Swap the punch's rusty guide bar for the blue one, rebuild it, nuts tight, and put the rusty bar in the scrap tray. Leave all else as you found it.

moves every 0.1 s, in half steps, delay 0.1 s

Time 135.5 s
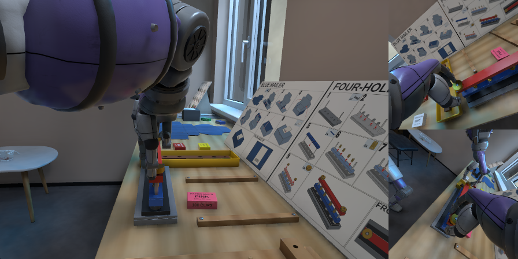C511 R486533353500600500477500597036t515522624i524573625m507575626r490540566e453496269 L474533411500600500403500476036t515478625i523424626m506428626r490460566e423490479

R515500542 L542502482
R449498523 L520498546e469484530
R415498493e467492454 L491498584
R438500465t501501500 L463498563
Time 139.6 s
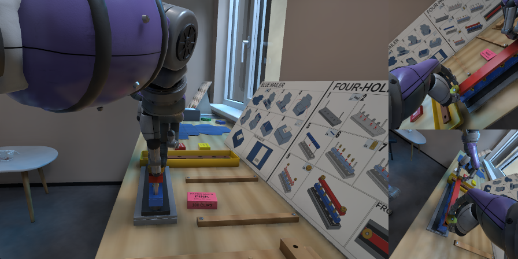C511 R485534355500600499501501600018t513531623i524564624m505564624r490540561e452496268 L476534411500600500400500501018t516470624i525436625m506438624r490460561e421490480

R501498502502552499500r500501497e485488481 L502500499500552500500t502467486i496518494
R501498502502552499500 L502500499499552498500
R501498502500552500500 L501498497497552499500t498468485r500499498
R501498502500552500500t508532486r500501498 L501498497498552501500
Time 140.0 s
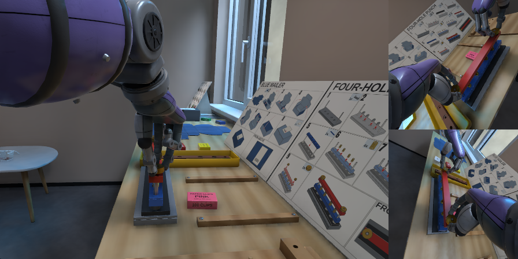C511 R485534355500600500542500591018t512531623i525563624m505564624r490541558e449494264 L476534412500600500409500541016t521469624i524435626m505439624r490459558e413487485

R501498502502552499500 L500500496500554500500t495469486i497519493
R501498502502552499500 L500500496500554500500r500499499e498492501
R501498502500552500500r500501499 L500498496498552501500
R501498502500552500500 L500498496498552501500t493469486m501510495r500499499
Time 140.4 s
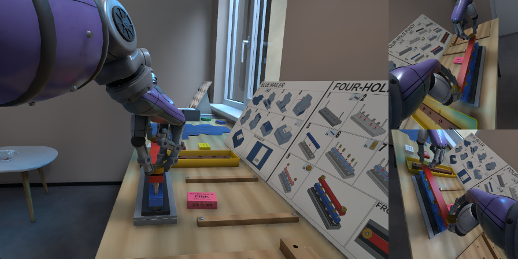C511 R485534355500600500568500573018t512531624i525563624m505564624r490542556e449495265 L476534412500600501427500568016t521468624i524435626m505439624r490458556e412486486

R503498501502546499500 L498498496500546500500
R503498501501532497500t510532486i496485495m500486494 L497498495500534500500
R503498501499522498500 L497498495500524500500t491470486
R503498501500520500500 L497498495498520501500
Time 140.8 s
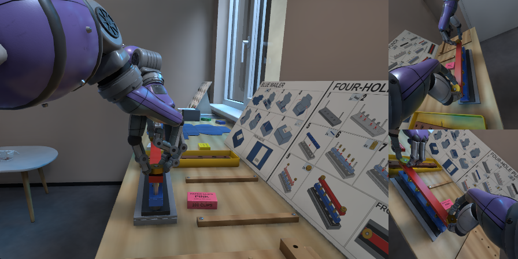C511 R485534355500600500586500551018t512530624i524563625m506564624r490543556e451497268 L477534412500600500448500586016t521468624i523435626m505440624r490457556e413486485

R503498501500518500500 L497498495498520501500t490470486
R504498498499518498500 L497498495500520500500
R504498498499518498500 L497498495500520500500t489470486e512496493
R499500498500500500500 L499500498500500500500
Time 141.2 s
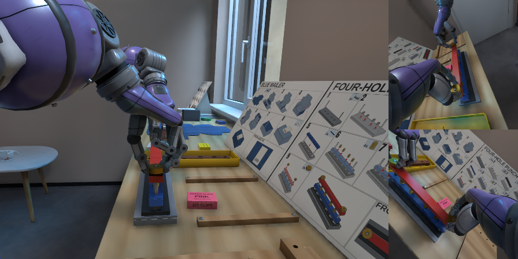C511 R485534356500600500592500540018t516530624i523562625m506564624r490543556e453498270 L477534412501600500459500591016t521468624i523435626m505440624r490457556e414487484

Lt487470486
hold
Rt504532486
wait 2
R502500499500510500500
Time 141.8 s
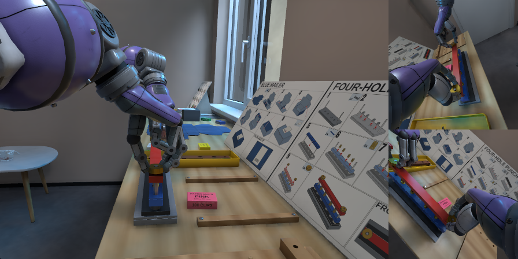C511 R485534356500600500591500542018t517531624i523563625m506564624r490543556e453498270 L477534412501600500457500590017t518469624i524435626m505439624r490457556e414486485

R502500499500522500500
R501500497500530500500
R501500497500532500500
R501500497500524500500t505531487i498486495m499483493
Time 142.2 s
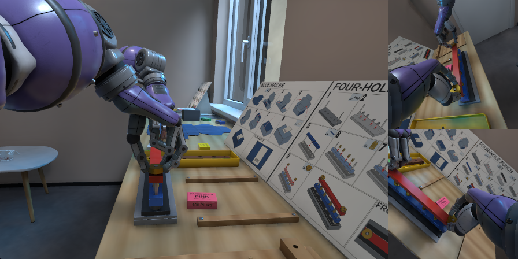C511 R485534356500600501595500530018t515531624i523563625m506565624r490543556e455500273 L477534412501600500457500590017t518469624i524435626m505439624r490457556e414486485

hold
hold
R499500498500500500500 Lt489469486m502510496
hold
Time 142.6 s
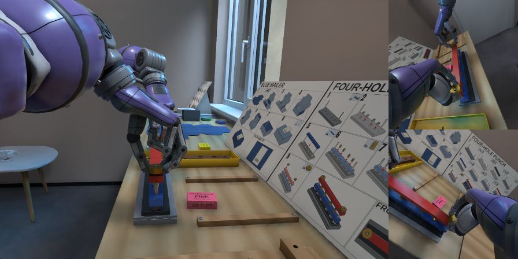C511 R485534356500600501598500521018t513531624i523562625m505565625r490543556e456501276 L477534412501600500457500590017t518469624i524435626m505439624r490457556e414486485

hold
L499500498m501509496
hold
R500500500500500500500
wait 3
Rt505519493i499492497m500489495 Lt495481493i499512496m500505498
Rt501503499i500499499m500498499 Lt498497499i500502499m500501499
Rt500499500i500501500m500501500 Lt500501500i500499500m500499500
